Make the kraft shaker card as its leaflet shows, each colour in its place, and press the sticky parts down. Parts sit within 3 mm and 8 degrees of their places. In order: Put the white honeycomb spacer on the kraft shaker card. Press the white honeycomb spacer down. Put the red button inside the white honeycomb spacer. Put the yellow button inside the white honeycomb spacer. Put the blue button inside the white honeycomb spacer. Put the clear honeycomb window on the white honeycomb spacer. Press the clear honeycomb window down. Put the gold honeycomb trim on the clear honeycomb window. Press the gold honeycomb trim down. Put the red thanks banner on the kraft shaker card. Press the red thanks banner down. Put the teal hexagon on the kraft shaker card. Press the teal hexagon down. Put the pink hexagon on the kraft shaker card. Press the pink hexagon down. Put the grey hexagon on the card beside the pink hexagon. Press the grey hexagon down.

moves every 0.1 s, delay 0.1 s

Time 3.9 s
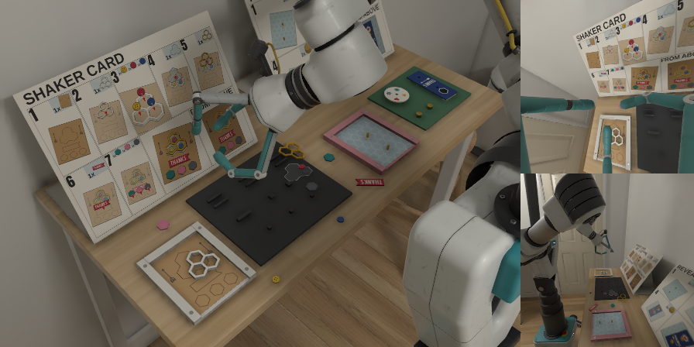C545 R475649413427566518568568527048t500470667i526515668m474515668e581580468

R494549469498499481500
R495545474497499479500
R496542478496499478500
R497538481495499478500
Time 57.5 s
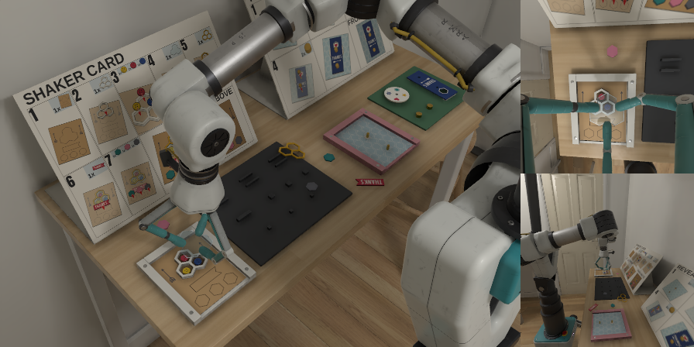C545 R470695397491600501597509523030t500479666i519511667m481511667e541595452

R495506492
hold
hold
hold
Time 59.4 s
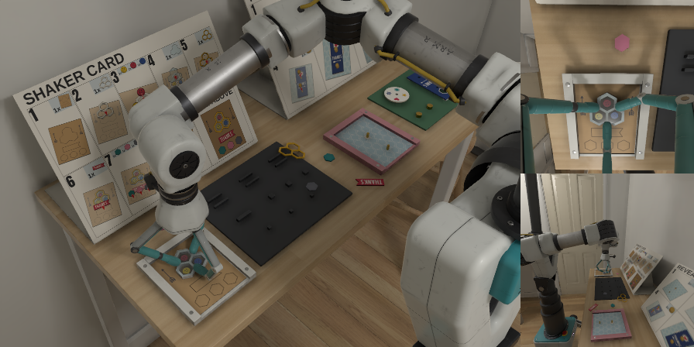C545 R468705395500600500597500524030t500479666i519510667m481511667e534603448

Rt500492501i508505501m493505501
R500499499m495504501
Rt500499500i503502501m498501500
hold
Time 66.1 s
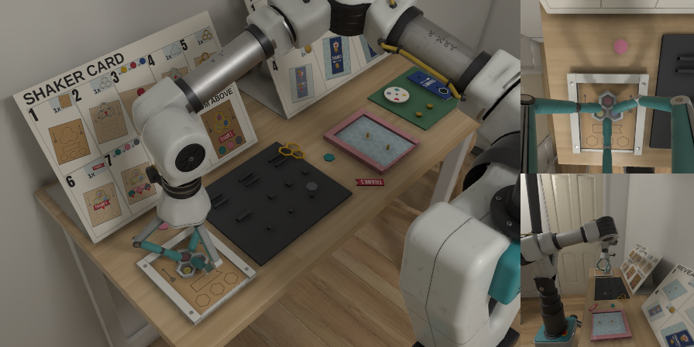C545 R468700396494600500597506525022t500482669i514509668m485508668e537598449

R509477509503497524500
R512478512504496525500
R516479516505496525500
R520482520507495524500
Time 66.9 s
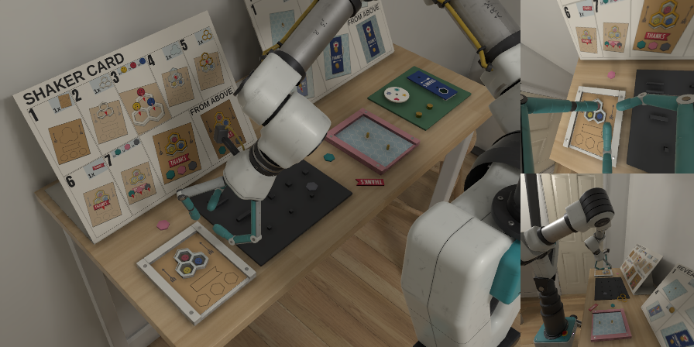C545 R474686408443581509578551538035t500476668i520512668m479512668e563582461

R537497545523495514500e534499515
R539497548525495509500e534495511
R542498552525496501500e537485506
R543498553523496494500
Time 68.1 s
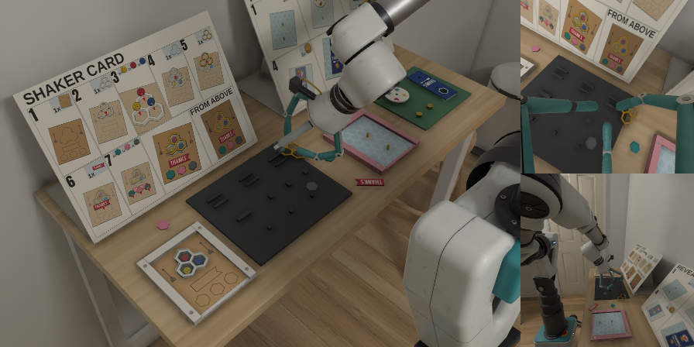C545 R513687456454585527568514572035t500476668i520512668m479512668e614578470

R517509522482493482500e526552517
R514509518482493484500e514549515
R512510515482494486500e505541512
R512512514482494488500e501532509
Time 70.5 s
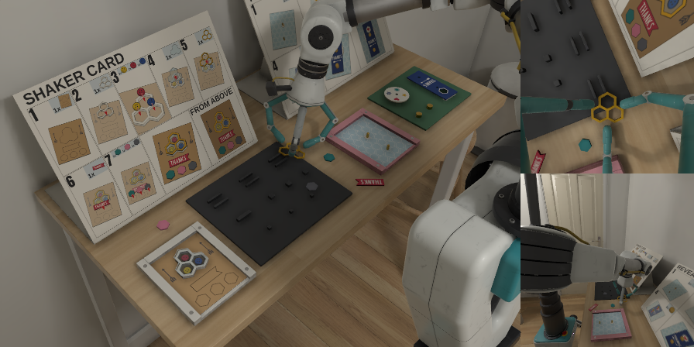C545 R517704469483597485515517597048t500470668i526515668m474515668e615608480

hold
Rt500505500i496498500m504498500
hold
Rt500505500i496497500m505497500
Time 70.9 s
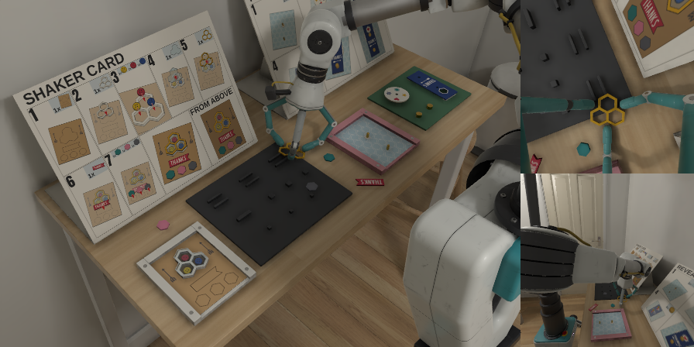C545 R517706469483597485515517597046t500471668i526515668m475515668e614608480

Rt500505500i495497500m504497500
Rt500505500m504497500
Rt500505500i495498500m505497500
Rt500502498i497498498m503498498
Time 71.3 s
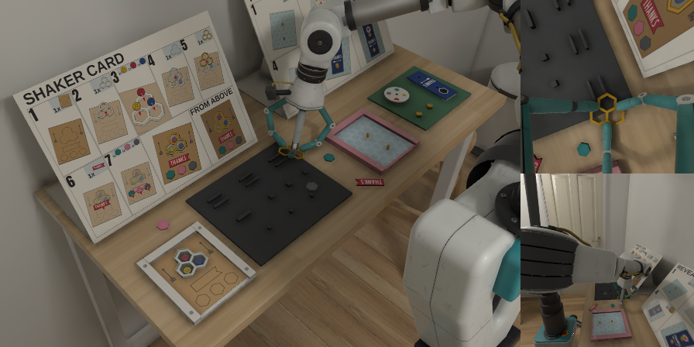C545 R517706469483597485515517597033t500478668i520512668m480512668e614608480

R500499499t500503497i494497496m506497496
Rt500506496i492495495m508495495
hold
hold
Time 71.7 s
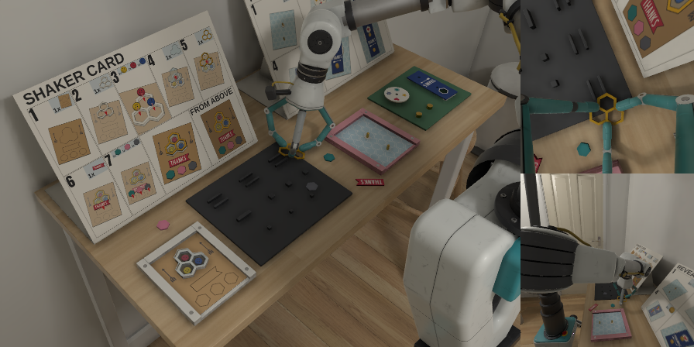C545 R517706469483597485515517597032t500479667i520511668m481511667e614608480

R500498499
R500497499
R501495499
R501493499
R501490500
R501490500
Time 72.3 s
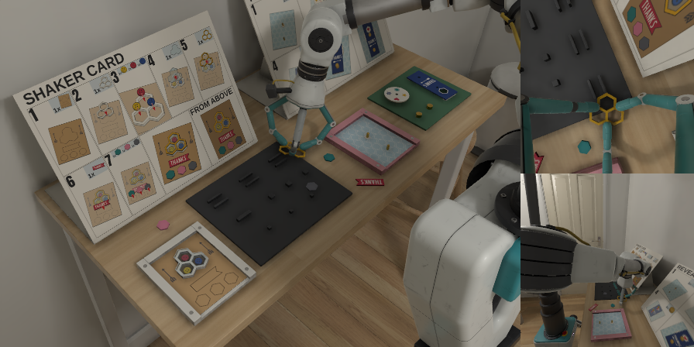C545 R517705469483597485515517597032t500479667i520511668m481511667e614608480

hold
hold
hold
hold
R501492500501499500500
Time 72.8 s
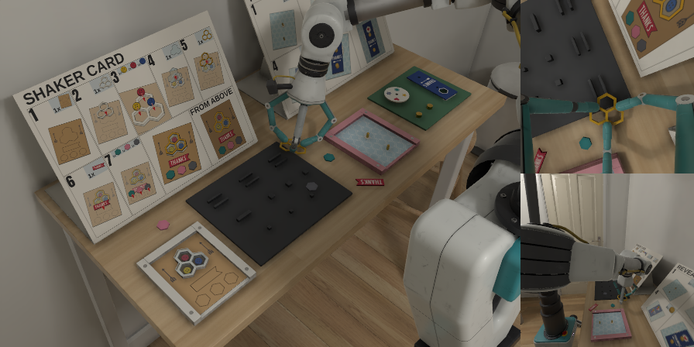C545 R517703470483597485515517597032t500479667i520511668m481511667e615607480

R502485500503499501500
R503477499509499504500
R503473497515498507500
R501473495519498510500
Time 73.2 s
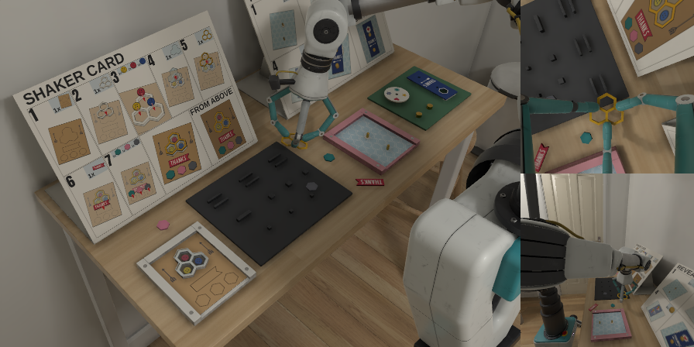C545 R518699470481598491514512598032t500479667i520511668m481511667e617605479

R499476492520498512500
R494478487521498514500e516484493
R491479481521497514500e507481493
R486481475522496515500
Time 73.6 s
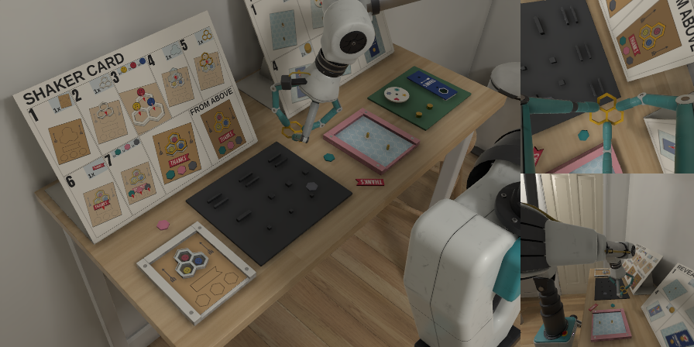C545 R516691469468594512511491599032t500479667i520511668m481511667e623600477

R483485469522494515500
R479490464521492515500
R475493459520490516500
R470496453519488516500
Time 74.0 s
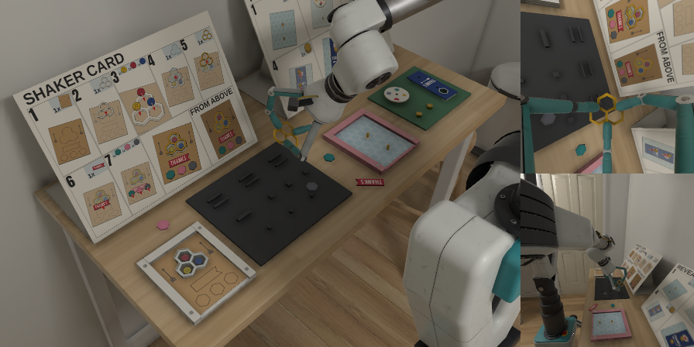C545 R510686461451582531508468595032t500479667i520511668m481511667e619594476

R466497447517485516500e444506504
R463497442514483513500e438505501
R461497440511481509500e438504497
R461498439507480502500e440497491
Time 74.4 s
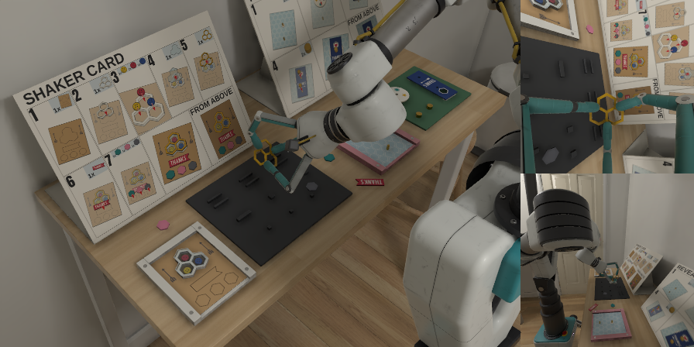C545 R497684445434566535499452588032t500479667i520511668m481511667e601594477

R461499440503480496500e445490486
R462500442500480489500e450480480
R465501445498481483500e455474476
R468503451496483480500e459475474
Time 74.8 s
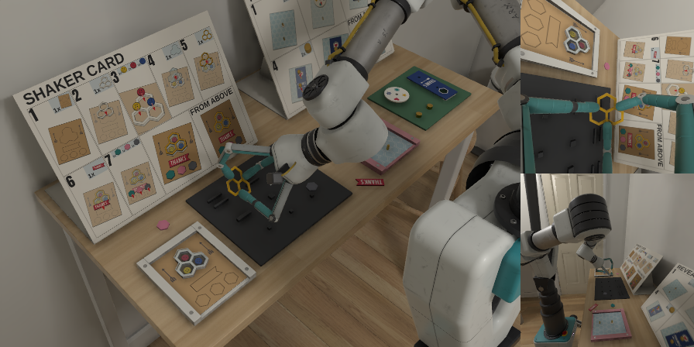C545 R484684425431569523477449583032t500479667i520511668m481511667e580591473

R470503456496486478500e461480475
R473505461496488477500e461489476
R476507464496489476500e460500478
R478509468496491476500
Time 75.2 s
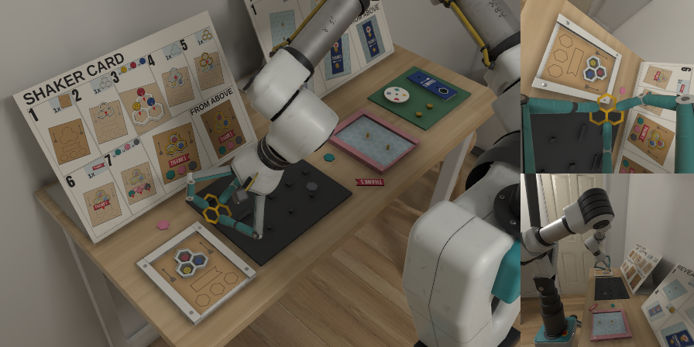C545 R476687410448585510453461579032t500479667i520511668m481511667e565583463

R481511471496492476500
R484511475496493475500
R487511479497495475500
R489511482497495477500
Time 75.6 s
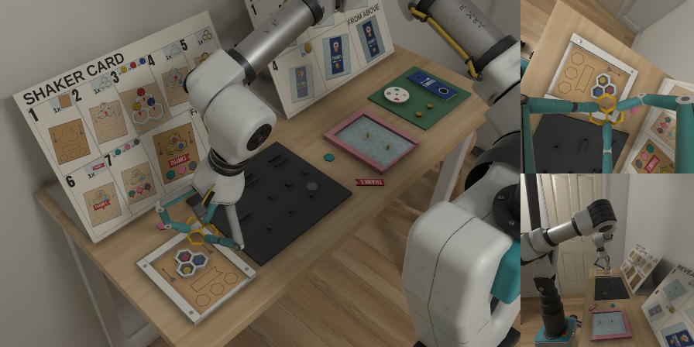C545 R471692401474596503438480576032t500479667i520511668m481511667e551587457

R490512482498496479500
R491512484499496483500
R492511486500497488500
R495508491
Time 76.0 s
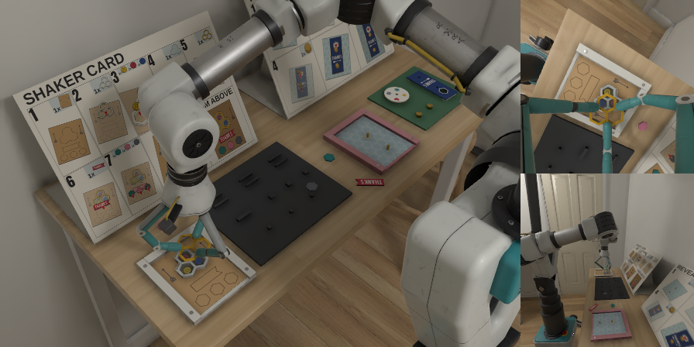C545 R469696396497600500432497573032t500479667i520511668m481512667e539595450

R498504495
hold
hold
hold
R499504500
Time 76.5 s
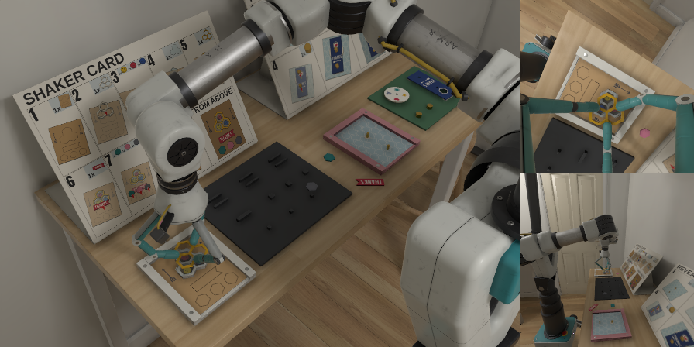C545 R469698395500600500431500572032t500479667i520511668m481512667e535598447

R499510501
R498515501
R499516500
R499513499
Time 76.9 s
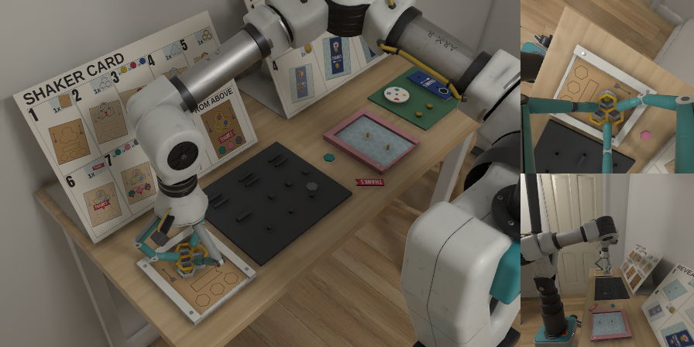C545 R468701395500600500431500572032t500479667i520511668m481512667e535600447

R500510499
hold
hold
hold
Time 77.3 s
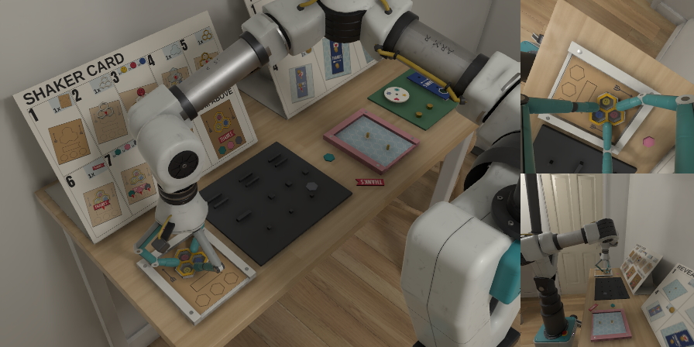C545 R468704395500600500431500572032t500479667i520511668m481511667e534602447

hold
R500500499
Rt500505498i494497497m506496497
Rt500502499i498499499m502499499
Rt500499500i501500500m499500500
Rt500498500i501501500m499501500
Rt500498500i502501500m498501500
Rt500497500i503502500m497502500
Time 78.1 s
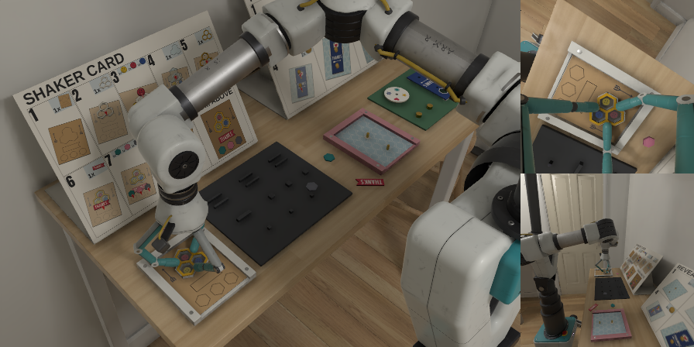C545 R468704395500600501431500572033t500478666i520511667m480512667e534602447

Rt500493501i506503501m495503501
Rt500493501i507504501
Ri506504501m497502500
Rt500499500i501501500
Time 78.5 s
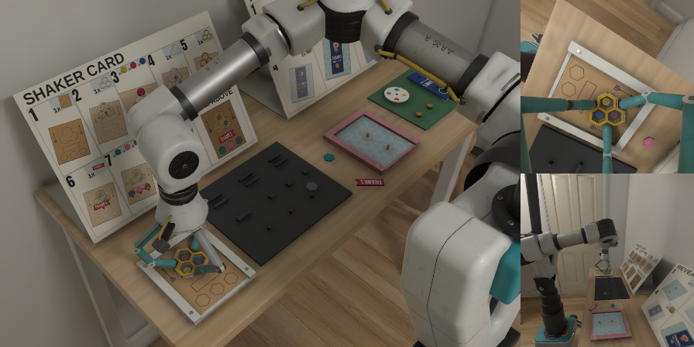C545 R468705395500600500431500572047t500470667i527515668m475515668e534602447

Rm499500500
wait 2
R500497498
R500495498
R500494499
R500494499
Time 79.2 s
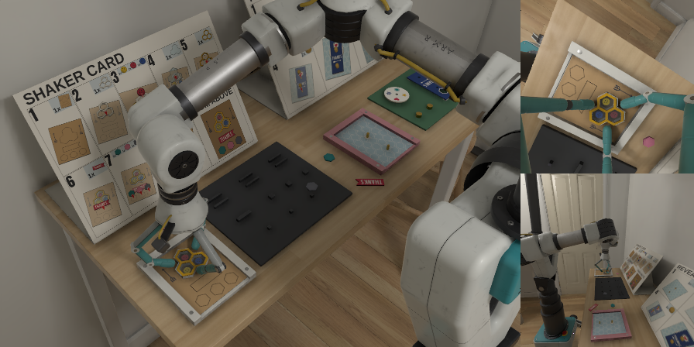C545 R468704395500600500431500572048t500470667i527516668m474515668e534602447

hold
hold
hold
Rt500505500i495497500m505497500
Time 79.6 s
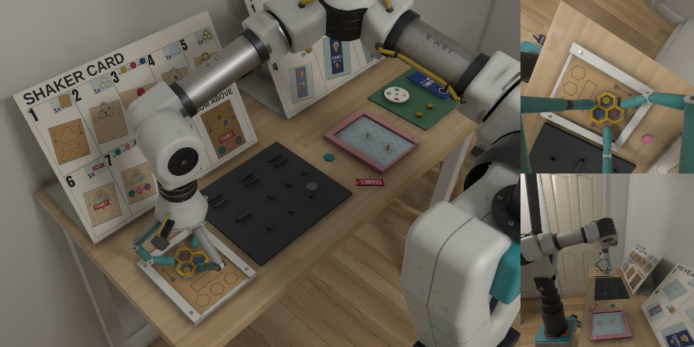C545 R468703395500600501431500572048t500470667i527516668m474515668e534601447

Rt500511500i490494500m510495500
Rt500512500i490494500m511494500
Rt500501499i498499499m502499499
Rt500504498i495497497m505497497
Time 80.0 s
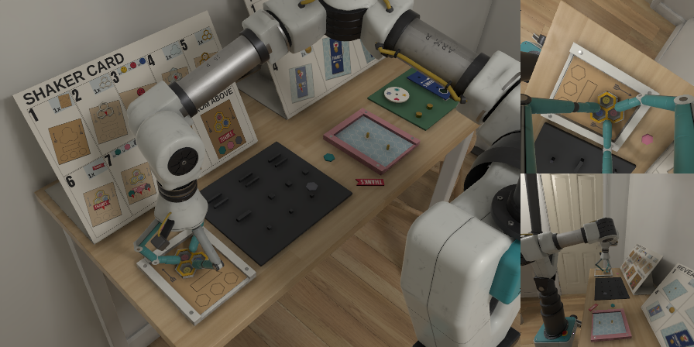C545 R468703395500600500431500572025t500481667i517510668m484510668e534601447

Rt500500501i499500500m500499500
Rt500503500i497498500m503498500
Rt500504498i495497498m505497498
Rt500502501i499499501m501500501
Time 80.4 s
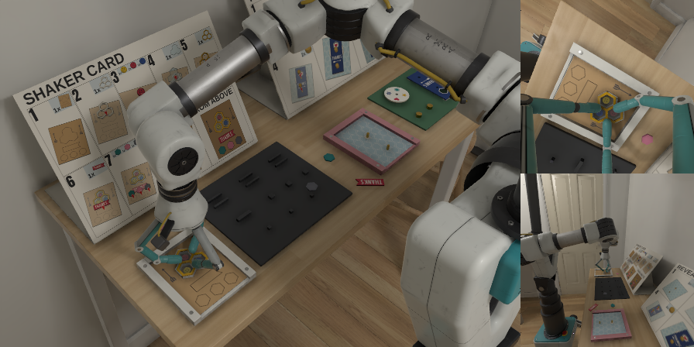C545 R468703395500600500431500572021t500482667i515509667m486508667e534601447

Rt500500501i500500501m500500501
R501501498t500499502i501501502m498501502
R501504498
R501506498
R500508498e498504499
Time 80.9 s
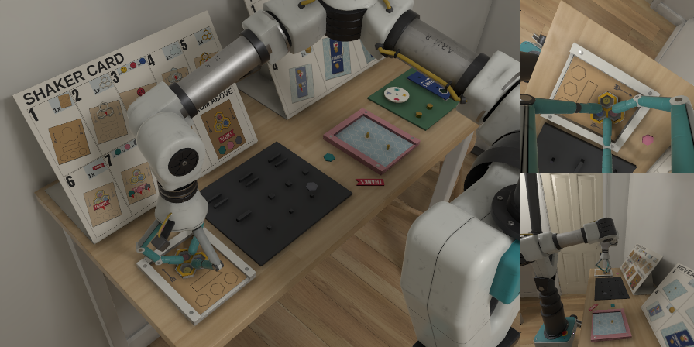C545 R468703395500600500431500572019t500484668i514508667m486508667e534601447

R500507499e498504499
Re499504500
hold
Ri501500501
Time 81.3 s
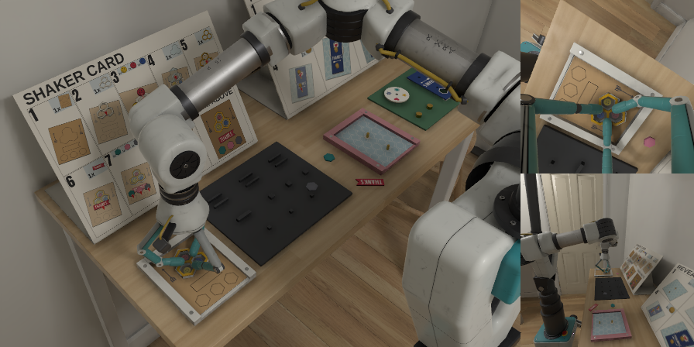C545 R468704395500600500431500572018t500485666i513508667m486508667e534602447

Rt500498503
hold
hold
R499499500m499500501
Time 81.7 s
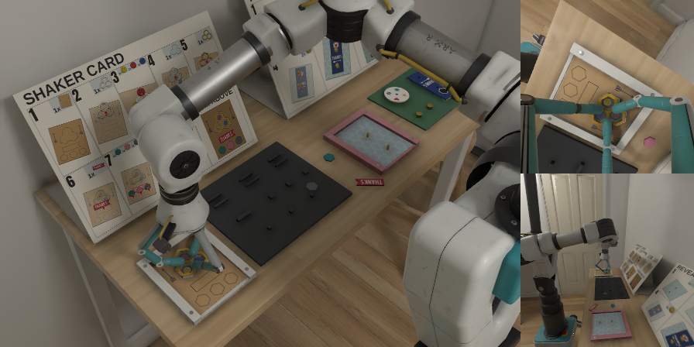C545 R468704395500600500431500572018t500485666i513508667m486508667e534602447

R500491500500500501500t500498504
R502480501500501506500
R505470501501502512500t500495502i503501500m498502500e522470513
R508468503502503518500t500492499i507504500m493504500
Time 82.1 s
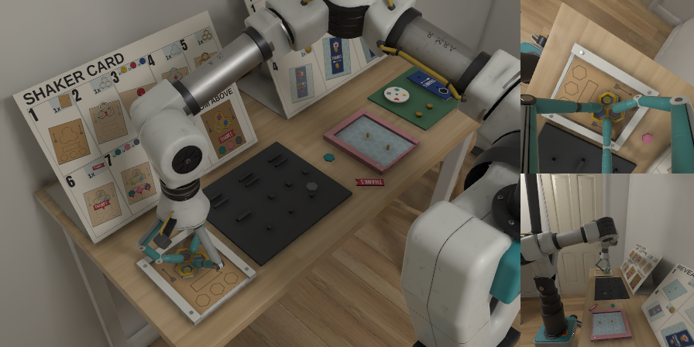C545 R468701395497600500431498573020t500483670i514508668m486508668e535600448

R511471504502503522500t500488498i511506500m489506500
R514476506501504523500t500492498
R518478508501504524500
R524481512501505524500
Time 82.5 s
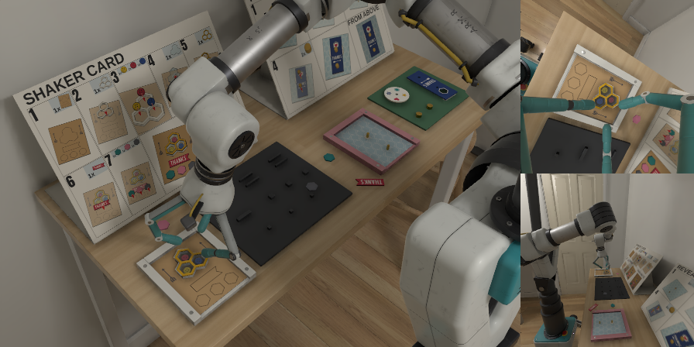C545 R470692397473596503437480575045t500471668i525514668m475514668e546588453

R529484515502505524500
R534488518502507523500
R537491520502508523500
R540495524502509522500
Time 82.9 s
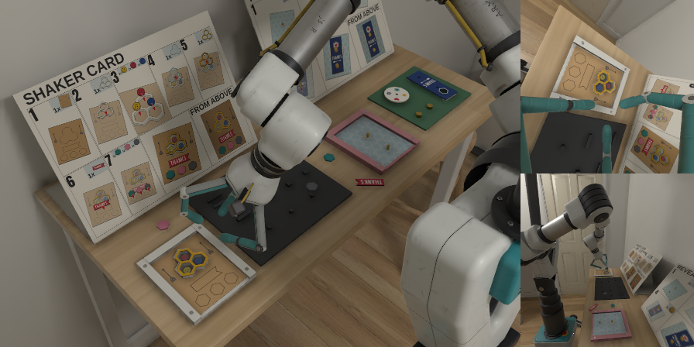C545 R478686403448585508450462578046t500471668i526514668m474514668e560579458

R542497528502511520500
R546497532500513512500
R549497534499515502500e548501520
R552498534497515491500e554488512
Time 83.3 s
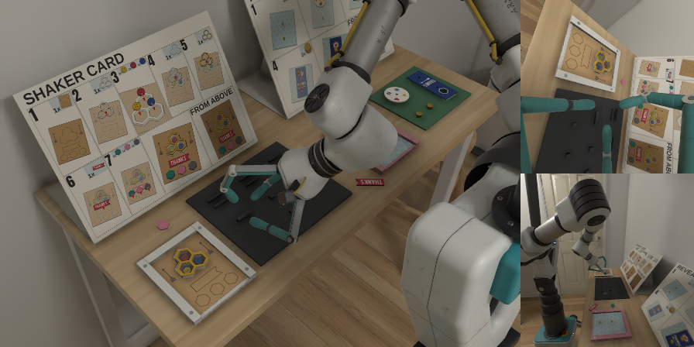C545 R492684414434573516468454583046t500471668i526514668m474514668e573581466

R553499533495515484500e557484506
R553499532493515481500e561486504
R554498533493515481500
R555498533493515483500
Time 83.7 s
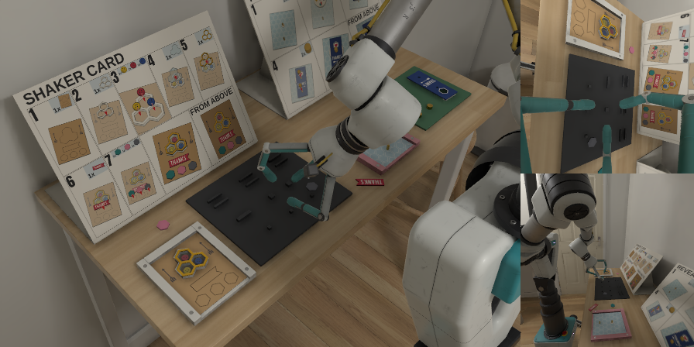C545 R511685426449584521476463590046t500471668i526514668m474514668e591577469

R556498533493515484500
R556500533494515486500
R556502532494514487500e573535507
R557507531495513488500e573549507
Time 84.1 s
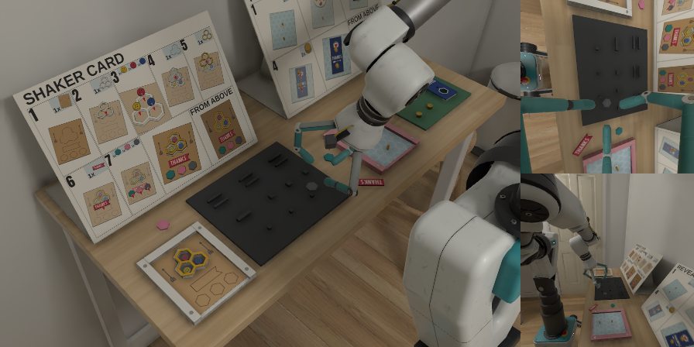C545 R530685437468592521487473595046t500471668i526514668m474514668e614579470

R557511529495512488500e572553504
R551514523492510487500e559551500
R543514517489508485500e542540498
R533515512486506485500e527531498
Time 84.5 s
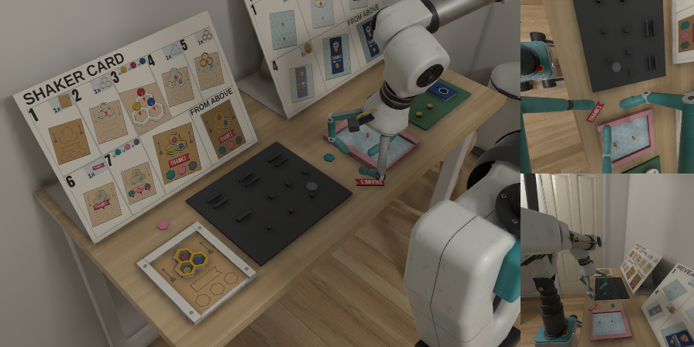C545 R550689446483597517496482598046t500471668i526514668m474514668e637594471

R526515509486504486500e518526499
R520514507489503490500e514525499
R516512505492502493500e514523499
R510508503496502496500
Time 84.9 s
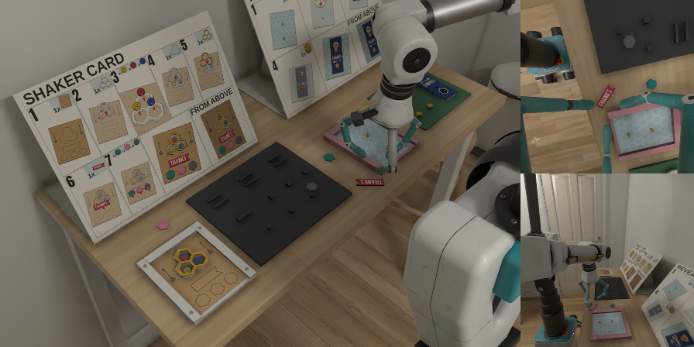C545 R559695449498600503499497600046t500471668i526514668m474514668e644603471

hold
hold
hold
hold
R501505497499500498500
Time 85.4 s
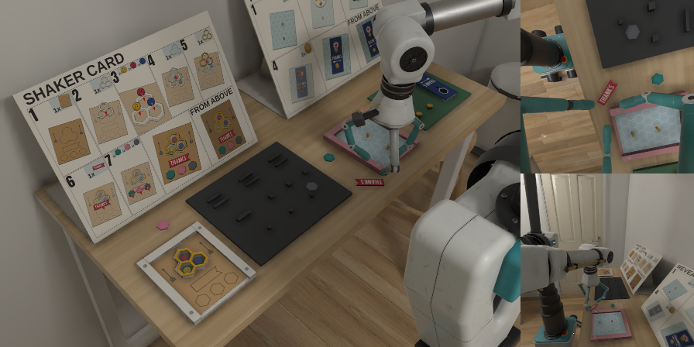C545 R561696450500600500501500600046t500471668i526514668m474514668e645607471

R502511496498500496500
R503518495496500493500
R504522495496500492500
R503521496497500494500
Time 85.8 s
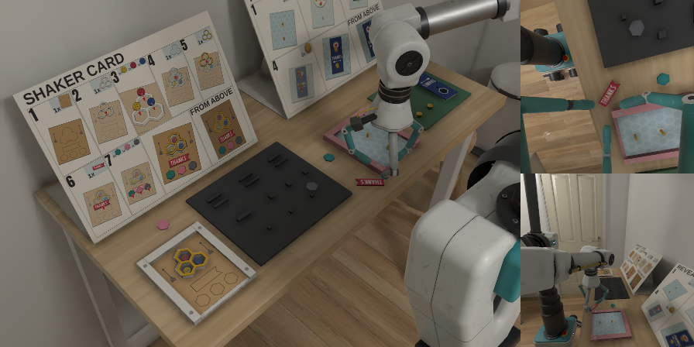C545 R562700449504600498501502600046t500471668i526514668m474514668e643607473

R502517497
R501512497
R501507498
hold
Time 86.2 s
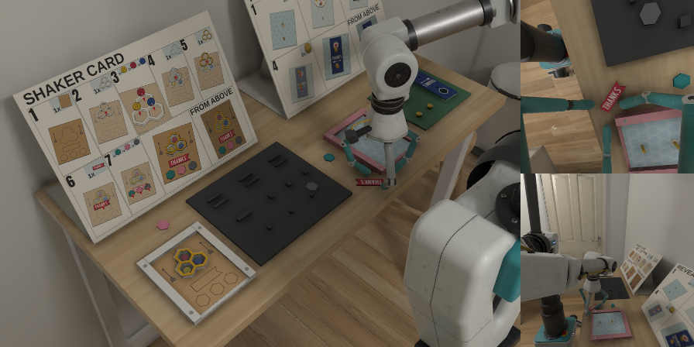C545 R564706448509599495501505600046t500471668i526514668m474514668e639609474

R500501498
R500500497
R500499495
R500499492
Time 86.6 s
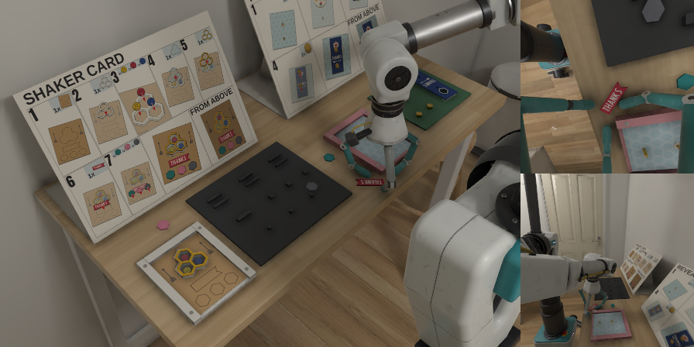C545 R564707448509599495501505600046t500471668i526514668m474514668e638609475

R500499489
R499499487
R499499487
R499499489
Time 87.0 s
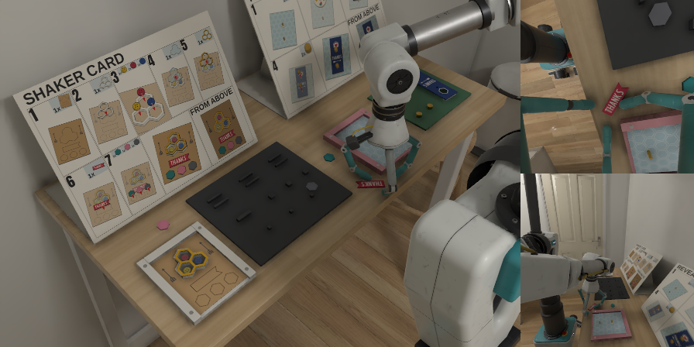C545 R564707445509599495501505600046t500471668i526514668m474514668e637609475

R500499491
hold
R500499496
hold
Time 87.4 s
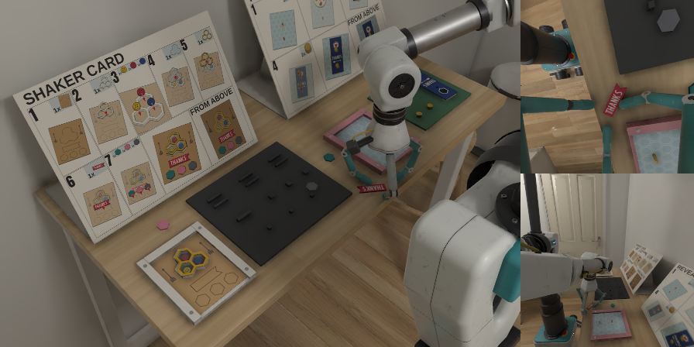C545 R564707442509599495501505600046t500471668i526514668m474514668e636609475

hold
hold
R499493499
R498486499500500501500
R496477501502500504500e515492493
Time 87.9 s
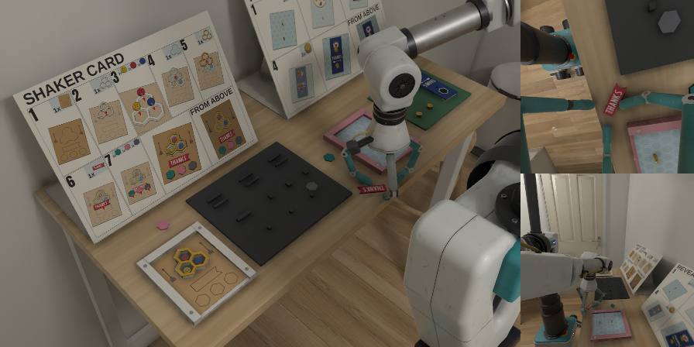C545 R563706442509599495501505600046t500471668i526514668m474514668e636609475

R494472503504500507500t500503500i497499500m503499500
R493475505505500507500t500505500i495498500m505498500
R492482506504500506500t500505500i495498500m505498500
R494490505t500502499i498499499m502499499
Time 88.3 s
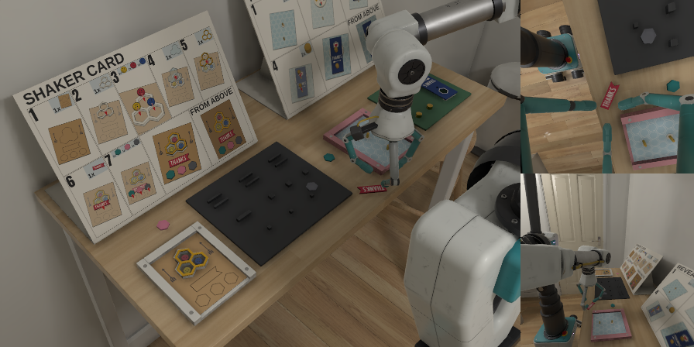C545 R561699444502600499501501600038t500475668i522513668m478513668e640606473

Rt500505498i495497498m505497498
Rt500501499i499499499m501499499
Rt500503499i496498499m504498499
Rt500498501i502501501m498501501
hold
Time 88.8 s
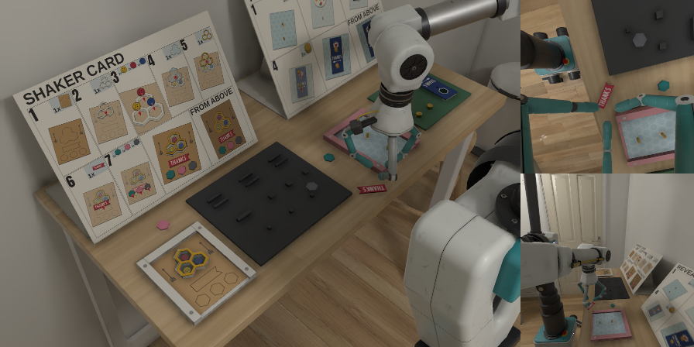C545 R560697445500600500501500600028t500479666i517510666m482510666e642606473

R498502498m498501501
R495508496t500500501
R492515495
R492522495
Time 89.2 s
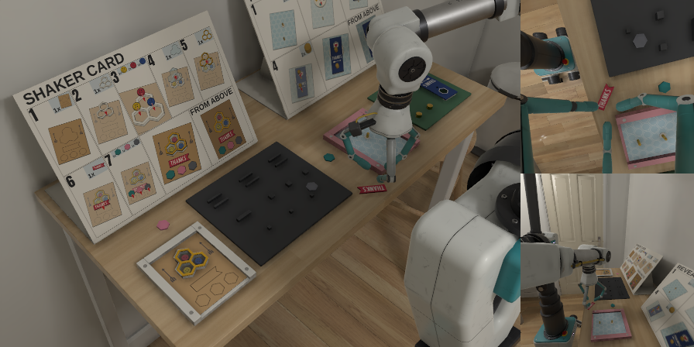C545 R559699445500600500501500600033t500477668i520512667m480512667e641606473

R493523496
R496521497
R498515498
R500510498
